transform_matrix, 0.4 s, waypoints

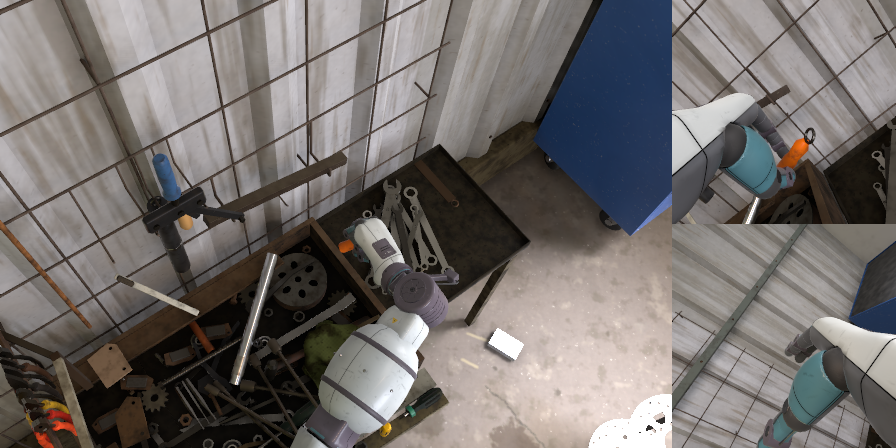R 645 -29 834, 32 95 -1, 95 -32 -3, 119, tips 21 -14 152, 30 130 154, 6 130 155. L 694 416 206, 30 41 -86, -69 -53 -49, 5, tips 21 -40 152, 25 -75 154, 9 -56 79. Camera 60 396 1495, 46 5 -89, 16 -99 3
right matrix: 0.029 0.947 0.320 0.645 0.002 -0.321 0.947 -0.029 1.000 -0.027 -0.011 0.834; gripper: 0.119; thumb: 0.021 -0.014 0.152; index: 0.030 0.130 0.154; middle: 0.006 0.130 0.155
left matrix: 0.658 -0.690 0.301 0.694 -0.743 -0.530 0.408 0.416 -0.122 -0.492 -0.862 0.206; gripper: 0.005; thumb: 0.021 -0.040 0.152; index: 0.025 -0.075 0.154; middle: 0.009 -0.056 0.079

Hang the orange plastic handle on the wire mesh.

right matrix: 0.030 0.946 0.322 0.645 0.003 -0.322 0.947 -0.029 1.000 -0.027 -0.012 0.833
left matrix: 0.864 -0.329 0.382 0.596 -0.475 -0.785 0.397 0.520 0.170 -0.524 -0.834 0.260; gripper: 0.000; thumb: 0.026 -0.061 0.145; index: 0.028 -0.055 0.147
